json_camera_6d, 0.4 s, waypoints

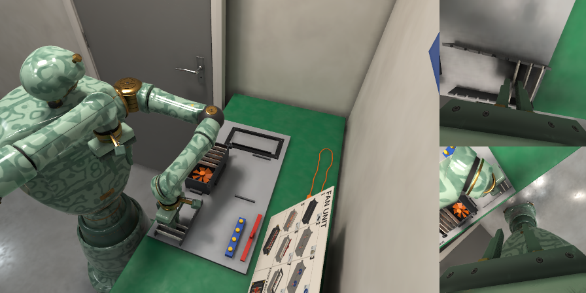R -285 55 830, 2 70 71, -68 53 -51, 40. L -156 263 980, 0 71 71, -37 66 -66, 13. Camera 918, -1 -71 -71
{"right": {"position": [-0.285, 0.055, 0.830], "rotation": [0.731, 0.477, -0.488, -0.683, 0.527, -0.507], "gripper": 0.040}, "left": {"position": [-0.156, 0.263, 0.980], "rotation": [0.928, 0.262, -0.263, -0.371, 0.657, -0.656], "gripper": 0.013}}

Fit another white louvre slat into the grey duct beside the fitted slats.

{"right": {"position": [-0.285, 0.055, 0.830], "rotation": [0.731, 0.477, -0.488, -0.682, 0.527, -0.507], "gripper": 0.040}, "left": {"position": [-0.155, 0.263, 0.981], "rotation": [0.929, 0.262, -0.263, -0.371, 0.657, -0.656], "gripper": 0.000}}
